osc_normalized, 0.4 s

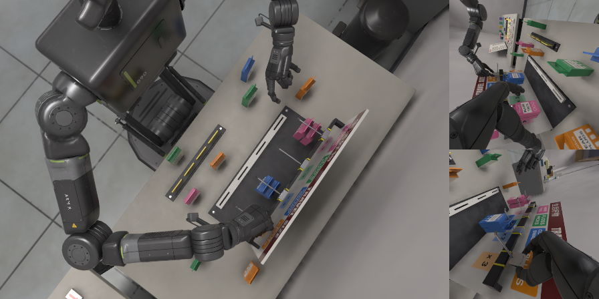R 543 -156 279, 60 0 -80, -1 100 0, 13, tips 14 28 124, 15 66 125, 6 45 63, -10 43 56, -22 42 50. L 359 242 202, 66 0 -75, 0 100 0, 96, tips 15 12 123, 24 -106 124, 7 -107 125, -10 -40 65, -21 -39 59. Base. Camera 408 -158 1302, -8 11 -99, 81 59 0

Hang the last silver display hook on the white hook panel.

[-0.007, -0.008, -0.013, -0.105, 0.002, -0.031, 1.00, 0.000, 0.000, 0.000, 0.000, 0.000, 0.000, 0.000, 0.000, 0.000, 0.000, 0.000, 0.000, 0.000, 0.000, 0.000, 0.000, 0.000, 0.000, 0.000, 0.000, 0.000, -1.00, 0.000, 0.000, 0.000, 0.000, 0.000, 0.000, 0.000, 0.000, 0.000, 0.000, 0.000, 0.000, 0.000, 0.000, 0.000, 0.000, 0.000, 0.000]
